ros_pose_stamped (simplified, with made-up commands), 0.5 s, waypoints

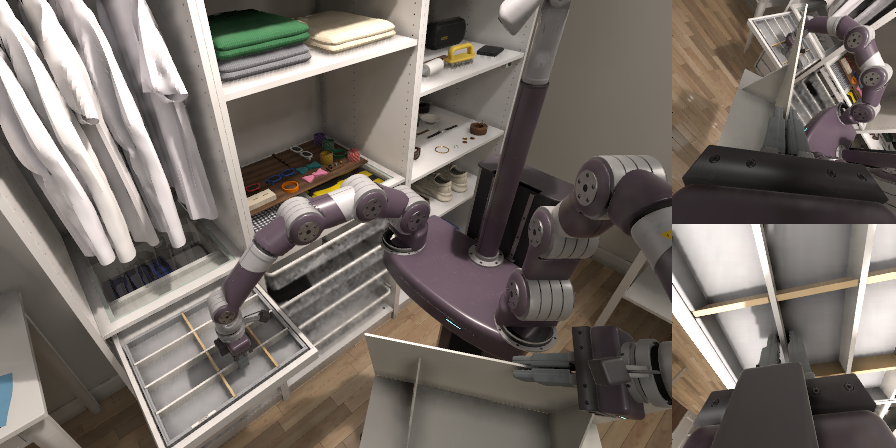R 564 -275 23, 0 0 -100, 2 -100 0, 17. L 329 285 461, 23 -72 -65, -70 -59 41, 7. Base. Camera 699 365 959, -46 -63 -63, -79 62 -4
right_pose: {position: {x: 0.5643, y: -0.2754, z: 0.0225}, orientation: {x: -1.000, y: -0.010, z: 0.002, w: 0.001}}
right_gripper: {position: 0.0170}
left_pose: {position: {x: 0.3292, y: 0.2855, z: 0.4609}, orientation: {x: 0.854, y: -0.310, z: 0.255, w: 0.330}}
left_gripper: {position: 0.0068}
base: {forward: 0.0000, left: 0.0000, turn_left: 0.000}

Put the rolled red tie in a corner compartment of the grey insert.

right_pose: {position: {x: 0.5639, y: -0.2749, z: 0.0240}, orientation: {x: -1.000, y: -0.010, z: 0.003, w: 0.002}}
left_pose: {position: {x: 0.3285, y: 0.2852, z: 0.4617}, orientation: {x: 0.854, y: -0.312, z: 0.253, w: 0.330}}
left_gripper: {position: 0.0000}
base: {forward: 0.0001, left: 0.0010, turn_left: 0.000}
